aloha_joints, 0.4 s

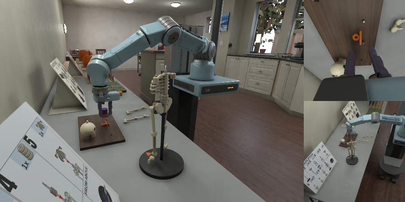R joints 61 73 -36 60 24 67 57, 216 -653 80, 1 -1 -100, -11 99 -1, 31. Torso joints 573. Camera 931 -744 363, -86 40 -31, 41 91 2
[1.070, 1.282, -0.627, 1.052, 0.420, 1.170, 0.991, 0.43, 0.573]

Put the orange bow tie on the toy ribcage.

[1.096, 1.352, -0.651, 0.989, 0.457, 1.181, 1.111, 0.43, 0.573]
